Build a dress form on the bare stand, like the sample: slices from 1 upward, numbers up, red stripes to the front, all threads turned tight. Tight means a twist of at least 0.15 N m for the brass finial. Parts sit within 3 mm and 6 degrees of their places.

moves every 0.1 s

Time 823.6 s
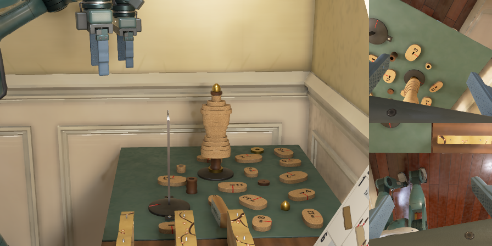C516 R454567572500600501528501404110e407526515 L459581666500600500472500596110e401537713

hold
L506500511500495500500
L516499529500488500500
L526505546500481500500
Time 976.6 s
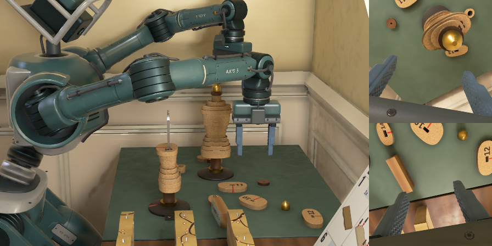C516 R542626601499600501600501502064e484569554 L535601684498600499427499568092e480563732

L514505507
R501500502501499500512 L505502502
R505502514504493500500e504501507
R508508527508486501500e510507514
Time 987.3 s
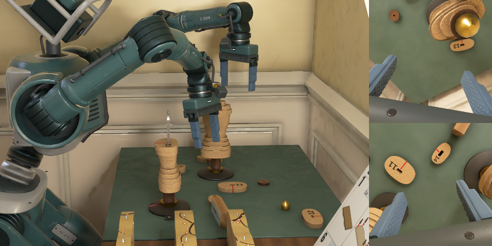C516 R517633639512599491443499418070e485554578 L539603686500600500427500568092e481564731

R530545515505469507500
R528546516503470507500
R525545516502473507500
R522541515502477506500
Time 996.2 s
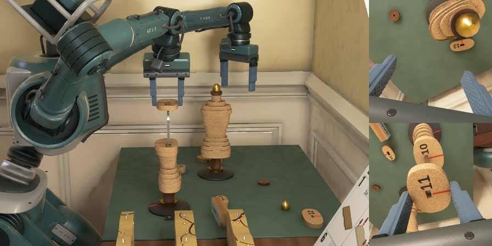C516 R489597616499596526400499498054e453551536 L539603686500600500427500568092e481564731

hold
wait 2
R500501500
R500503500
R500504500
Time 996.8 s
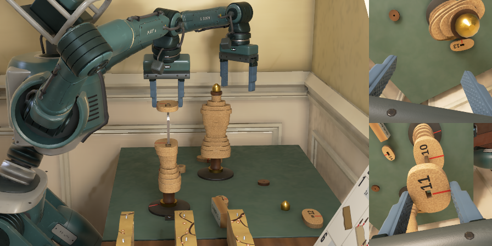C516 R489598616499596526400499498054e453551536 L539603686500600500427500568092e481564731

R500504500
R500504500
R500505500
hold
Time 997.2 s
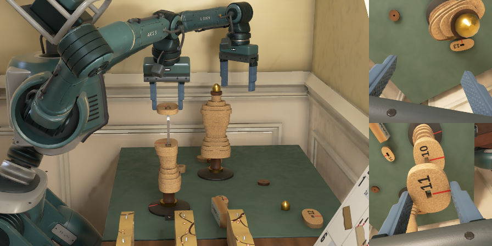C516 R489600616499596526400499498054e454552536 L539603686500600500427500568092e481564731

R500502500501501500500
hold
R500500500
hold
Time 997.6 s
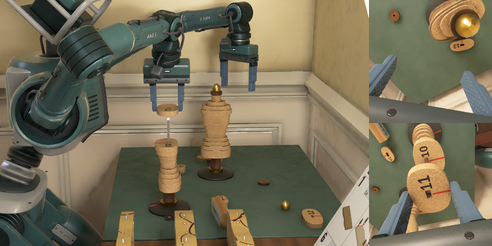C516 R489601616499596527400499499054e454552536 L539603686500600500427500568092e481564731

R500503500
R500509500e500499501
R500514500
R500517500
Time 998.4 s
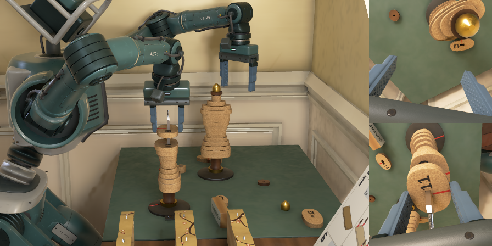C516 R489616616499596527400499499054e456555535 L539603686500600500427500568092e481564731

R500520500
R500513500
R500507500500500500517
R500503500
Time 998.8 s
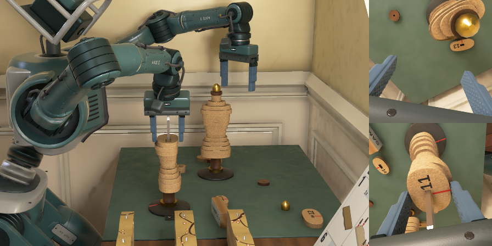C516 R489621616499596527400499499060e458557534 L539603686500600500427500568092e481564731

hold
hold
hold
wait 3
R501491497499498500500e496496500
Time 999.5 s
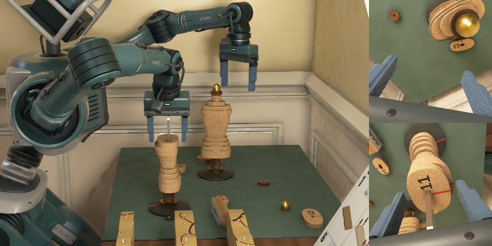C516 R489621616499596527400499499071e458557534 L539603686500600500427500568092e481564731

R504482492498495500500e494496499
R514480481496489500500e496499498
R527486471494482499500
R541498469493477499500
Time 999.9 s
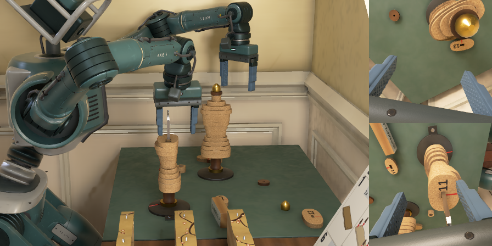C516 R494614609496598522401500484071e457557534 L539603686500600500427500568092e481564731

R550509472492474498512
R556519479491473496500
R558524485491472495522e532505525
R559528490491472494500e533507528
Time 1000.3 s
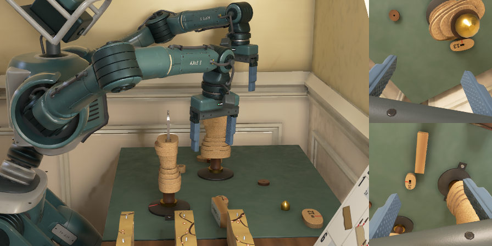C516 R519621599495600507417500444093e468560540 L539603686500600500427500568092e481564731

R559531494492472493513e533511528
R558534497493471493500e532516528
R558534499494471492507e529519527
R558536500495472491500e527522527
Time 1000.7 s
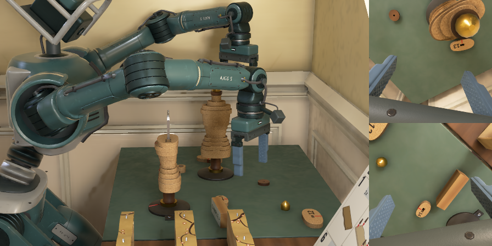C516 R543635597503600498446500416109e481566552 L539603686500600500427500568092e481564731

R558536501496473491500
R557538502497473491500
R556538502498474491500
R554538501498476491500
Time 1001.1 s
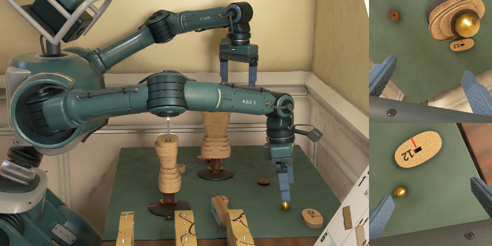C516 R566650597516599498480501402109e491579563 L539603686500600500427500568092e481564731

R549536500499479491500
R536529500500484493500
R523521499500489495500
R511510500
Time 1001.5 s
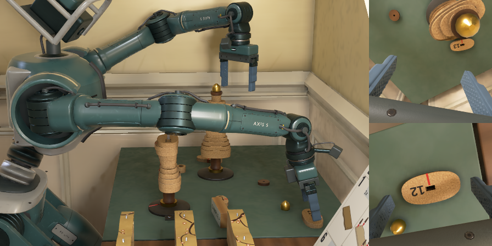C516 R579661596523597502500502400109e496593572 L539603686500600500427500568092e481564731

hold
R501500501500500499500
hold
R500501500
R500506500
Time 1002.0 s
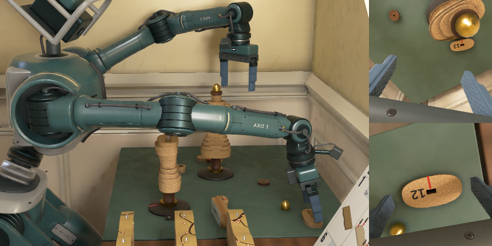C516 R580662596524597502501502400109e496593573 L539603686500600500427500568092e481564731

R500512500500500499500e501502502
R500513501
R500509500
R500505500
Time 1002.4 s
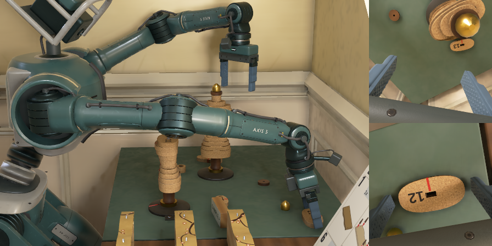C516 R580666596525597502501502400109e496595573 L539603686500600500427500568092e481564731

hold
hold
R500500500500500500479
hold
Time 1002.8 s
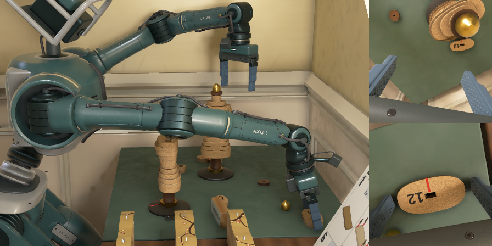C516 R580667596525597502501502400105e496595574 L539603686500600500427500568092e481564731

R500501500
hold
hold
hold
R499493500500499500500
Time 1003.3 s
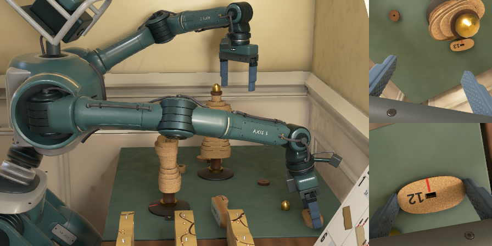C516 R580667596525597502501502400091e496595574 L539603686500600500427500568092e481564731

R497485500500496500500
R486473498500485500500
R473467496500473501500
R463461495500466500500
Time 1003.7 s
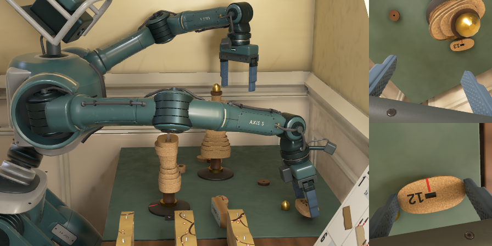C516 R576659596525597505515501401091e493588564 L539603686500600500427500568092e481564731

R459461497500463501500e476476456
R458461500500462501500e476479463
R459462502500462501500e478484470
R460463503500462501500e479488475
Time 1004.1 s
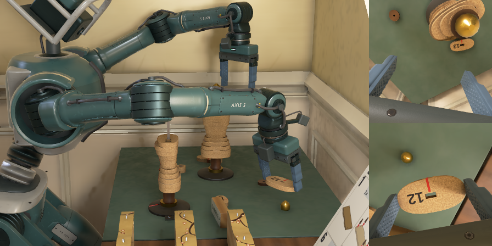C516 R557641595519597519568501426091e483579547 L539603686500600500427500568092e481564731

R461463504500461501500e483491481
R461464505500460501500e485492485
R462465506500460501500e488492489
R462465507500460501500e490492492
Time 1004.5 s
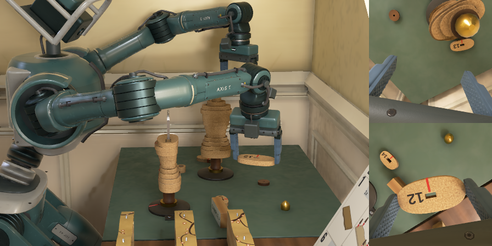C516 R543628597508596525594501467091e477576541 L539603686500600500427500568092e481564731

R462465508500460501500e493491496
R462466509500460500500e495491499
R463467510500460500500e497491501
R462468511500461501500e498490503
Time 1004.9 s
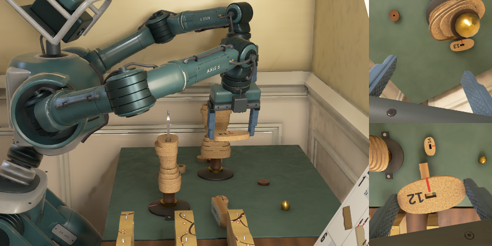C516 R526612601492596525595500531091e474572540 L539603686500600500427500568092e481564731

R461469512500461501500e500488506
R461471513500461501500
R461472515501461501500
R459476516500461501500
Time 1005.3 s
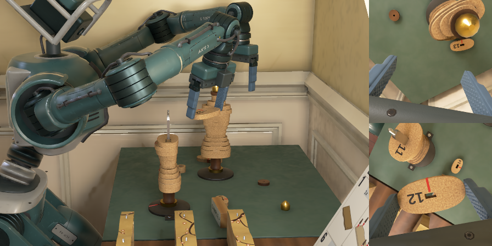C516 R510599606479596517564500577091e475568542 L539603686500600500427500568092e481564731

R457480517500460500500e504489512
R457489518500461500500e504490512
R461498517500464501500e506494512
R474508512500473501500
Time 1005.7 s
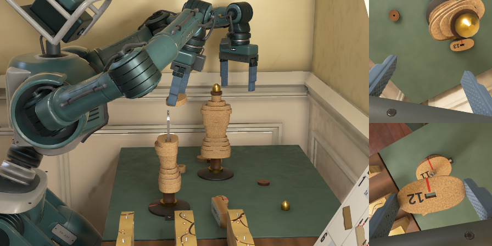C516 R494594613474596505519500598091e477564547 L539603686500600500427500568092e481564731

R487513505501484501500
R496511501501494501500
R500506500
R501502501500500500500
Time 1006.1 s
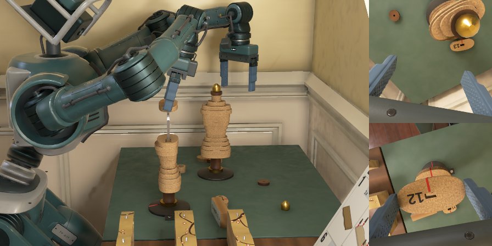C516 R489598615472596501498499600091e478566548 L539603686500600500427500568092e481564731

hold
R500500500
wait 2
R500501500
R500503500
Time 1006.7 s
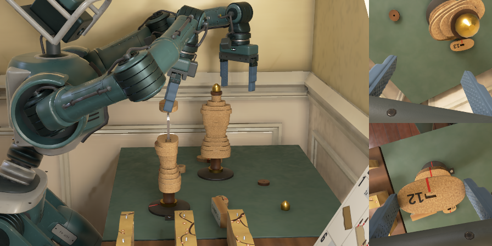C516 R489598615473596501498499600091e478566548 L539603686500600500427500568092e481564731

R500504500
R500505500
R500505500
R500504500
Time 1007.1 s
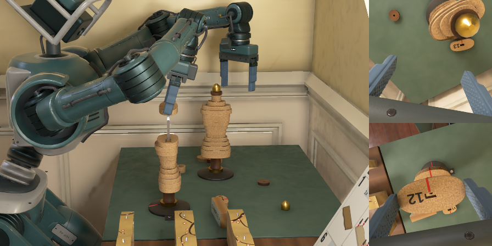C516 R489600615473596501498499600091e478567547 L539603686500600500427500568092e481564731

hold
R500501500
hold
hold
R500507500
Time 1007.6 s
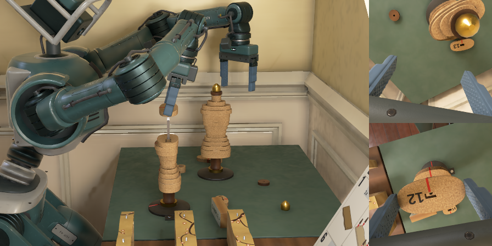C516 R489601615473596501499499600091e478568547 L539603686500600500427500568092e481564731

R500514500
R500521500
R500523500e501507497
R501527500e501509496
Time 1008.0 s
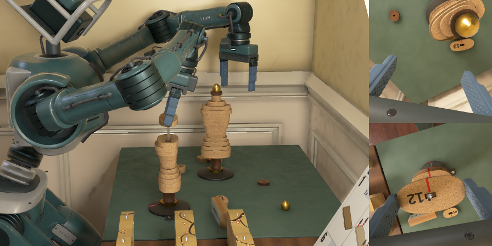C516 R489608615472596500499499600091e479571546 L539603686500600500427500568092e481564731

R501528500e502511497
R500523500e502510498
R500513500500500500517
R500506500
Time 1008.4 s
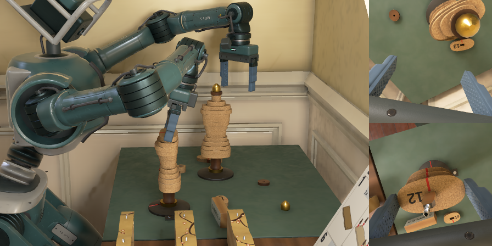C516 R489618615472596500499499600096e480574545 L539603686500600500427500568092e481564731

hold
hold
R500499500
hold
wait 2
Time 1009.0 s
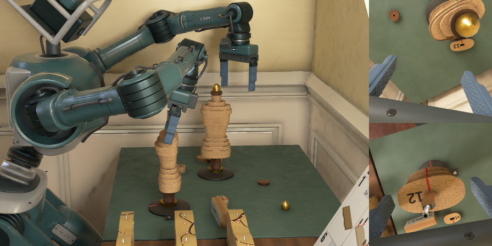C516 R489618615472596500499499600108e480575545 L539603686500600500427500568092e481564731

R502490500500500498500 L512501513
R504479501500500495500 L525505525
R505472505500500488500 L535519532
R505472507500500482500 L537534531
